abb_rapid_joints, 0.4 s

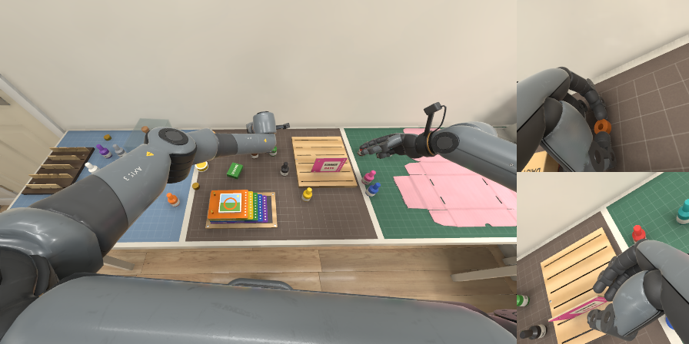R joints 13 90 -28 114 98 -38 76, 542 -306 173, 1 83 -56, 75 -38 -54, 21, tips 16 28 123, 25 66 124, 6 66 125, -13 40 66. L joints 69 12 -98 45 47 -55 98, 720 47 -2, 0 1 -100, -91 -41 0, 5, tips 17 -30 106, 25 -60 108, 6 -44 68, -13 -40 60. Torso joints 698. Base. Head 4 56. Camera 121 4 640, 56 4 -83, 7 -100 0
T_ROB_R: MoveAbsJ [12.8,89.7,-28.3,114.0,98.3,-38.0,75.5], vmax, fine, tool0;
T_ROB_R: g_MoveTo 21.0;
T_ROB_R: Set_thumb [16.4,28.3,123.2];
T_ROB_R: Set_index [25.2,65.7,124.4];
T_ROB_R: Set_middle [5.6,65.9,124.5];
T_ROB_R: Set_ring [-13.1,40.2,66.4];
T_ROB_L: MoveAbsJ [69.2,12.5,-98.2,45.0,46.6,-54.8,97.9], vmax, fine, tool0;
T_ROB_L: g_MoveTo 5.0;
T_ROB_L: Set_thumb [17.2,-30.3,106.4];
T_ROB_L: Set_index [25.1,-59.7,107.9];
T_ROB_L: Set_middle [5.6,-43.9,68.0];
T_ROB_L: Set_ring [-13.3,-40.4,59.7];
Set_torso [697.6];
Set_base [0.0,0.0,0.0];
Set_head [3.9,56.0];

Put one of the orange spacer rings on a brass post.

T_ROB_R: MoveAbsJ [12.7,89.7,-28.2,114.0,98.3,-37.9,75.5], vmax, fine, tool0;
T_ROB_R: g_MoveTo 20.9;
T_ROB_R: Set_thumb [16.5,28.8,123.6];
T_ROB_R: Set_index [25.2,65.3,125.2];
T_ROB_R: Set_middle [5.6,66.0,124.7];
T_ROB_R: Set_ring [-13.3,40.2,66.5];
T_ROB_L: MoveAbsJ [73.4,20.3,-96.6,58.4,47.4,-60.7,99.5], vmax, fine, tool0;
T_ROB_L: g_MoveTo 0.0;
T_ROB_L: Set_thumb [17.8,-32.5,106.2];
T_ROB_L: Set_index [25.1,-55.7,106.8];
T_ROB_L: Set_middle [5.6,-44.9,64.9];
T_ROB_L: Set_ring [-13.3,-41.4,58.3];
